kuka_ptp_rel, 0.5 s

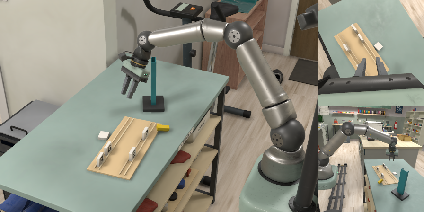R joints 27 37 29 77 7 58 -75, 674 -7 204, 21 38 -90, 92 -39 5, 28. Torso joints 523. Base. Camera -132 1418 1192, 36 -76 -54, -90 -43 1

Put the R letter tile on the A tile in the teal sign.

PTP_REL {A1 -9.41, A2 8.75, A3 3.88, A4 -2.93, A5 -3.74, A6 0.26, A7 -6.78}
